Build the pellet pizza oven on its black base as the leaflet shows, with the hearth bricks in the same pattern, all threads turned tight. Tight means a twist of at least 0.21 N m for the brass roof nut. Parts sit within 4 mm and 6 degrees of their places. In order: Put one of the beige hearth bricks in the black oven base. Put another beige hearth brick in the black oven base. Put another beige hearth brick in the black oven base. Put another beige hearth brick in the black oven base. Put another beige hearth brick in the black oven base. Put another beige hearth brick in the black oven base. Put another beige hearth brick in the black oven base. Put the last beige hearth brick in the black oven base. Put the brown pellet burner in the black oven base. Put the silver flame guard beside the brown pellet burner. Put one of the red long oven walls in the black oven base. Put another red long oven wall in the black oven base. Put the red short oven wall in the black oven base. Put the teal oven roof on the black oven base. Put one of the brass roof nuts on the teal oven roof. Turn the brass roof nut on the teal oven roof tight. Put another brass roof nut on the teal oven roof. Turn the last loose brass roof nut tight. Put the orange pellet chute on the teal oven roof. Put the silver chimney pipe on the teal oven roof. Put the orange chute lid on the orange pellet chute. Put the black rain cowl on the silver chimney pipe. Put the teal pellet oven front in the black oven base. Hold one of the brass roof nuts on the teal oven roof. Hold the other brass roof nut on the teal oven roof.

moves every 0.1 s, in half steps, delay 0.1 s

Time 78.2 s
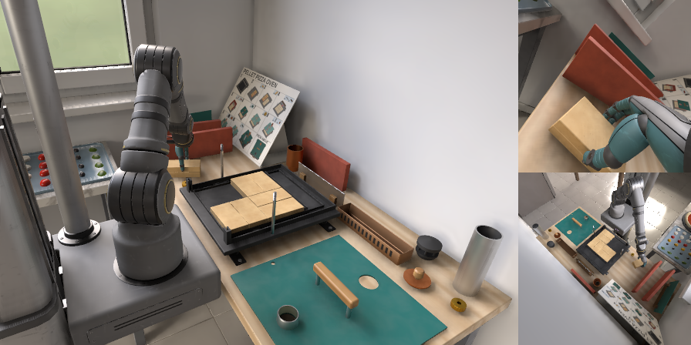C529 R439641519500600500489500599051t512508604i518571605m504572605e450542434

R504424491498496499500
R509404480495490498500
R521400453493486497500
R534408423490482498500
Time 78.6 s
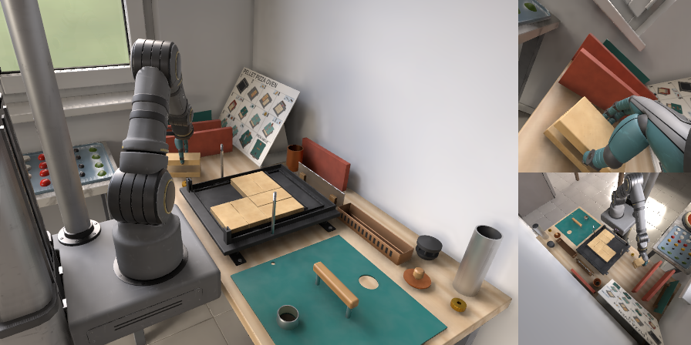C529 R440632518501600499487501599051t512508604i518571605m504572605e451538429

R545432395488480497500
R553456377488478497500
R557478368488478497500
R562492366488478497500
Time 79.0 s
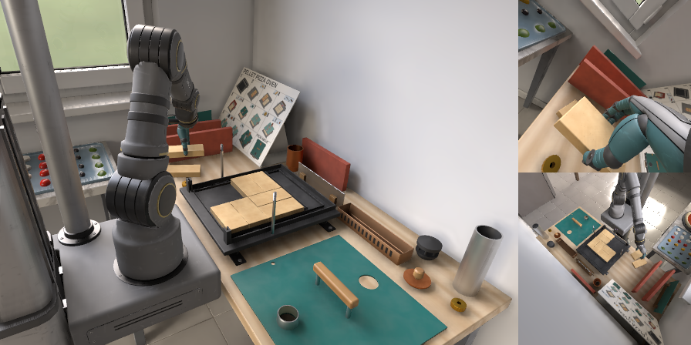C529 R447619502503600494476507597051t512508604i518571605m504572605e455529411

R568498368488478497500
R577500372486478496500
R588500382488478497500
R597500390488480497500
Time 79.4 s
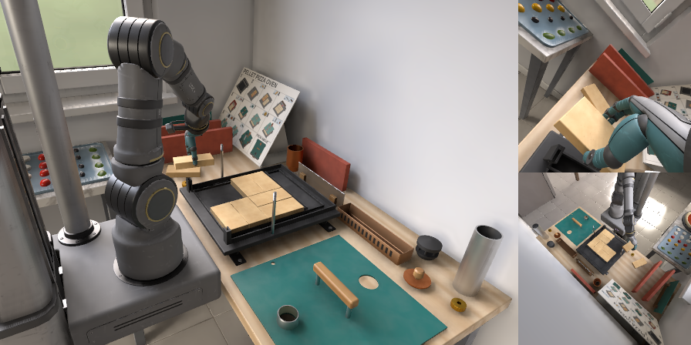C529 R458619481506599488465513593051t512508604i518571605m504572605e452526399

R602510403488480497500
R601524416488480497500
R579542437490482498500
R556554457492486499500
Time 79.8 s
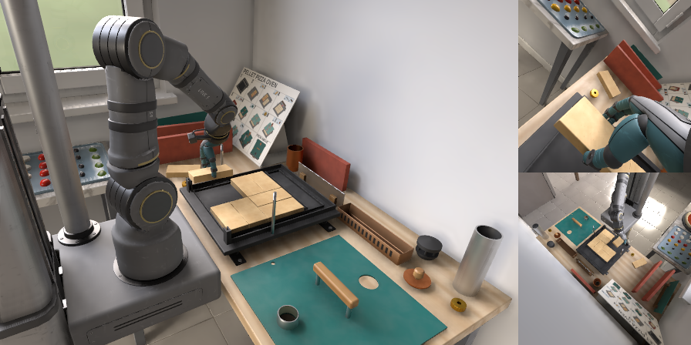C529 R472620468509598484456518588051t512508604i518571605m504572605e451526396

R530544476
R516526489496496498500
hold
hold
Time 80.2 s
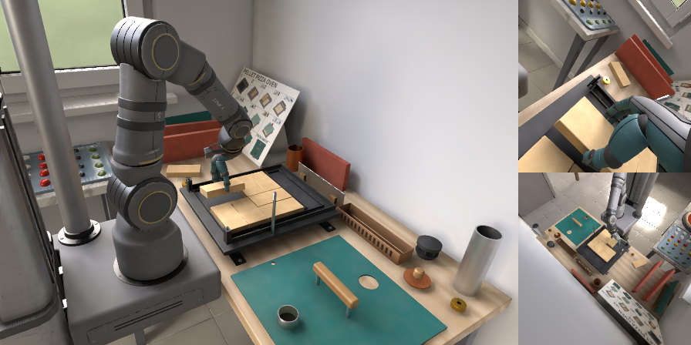C529 R479627463511598481451522585051t512508604i518571605m504572605e456526400

R501498498
hold
R501500498
R501508498
R503518499498500499500
